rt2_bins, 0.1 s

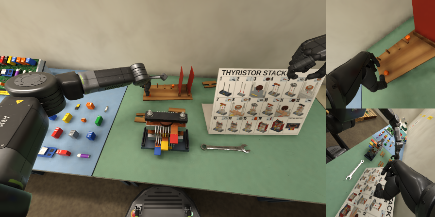R 407 -404 316, 0 0 -100, 0 100 0, 17, tips 17 25 107, 17 69 108, 6 44 75, -10 40 66, -21 39 59. L 633 82 49, 0 0 -100, -100 0 0, 16, tips 17 -25 106, 17 -68 108, 7 -43 74, -10 -40 66, -21 -39 60. Base. Head 0 48. Camera 105 -2 563, 62 0 -79, 0 -100 0

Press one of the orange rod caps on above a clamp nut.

0 128 128 128 128 128 128 210 128 128 128 128 128 128 128 128 128 128 128 128 128 128 128 129 128 128 128 129 128 215 128 128 128 128 128 128 128 128 128 128 128 128 128 128 128 128 128 128 128 128
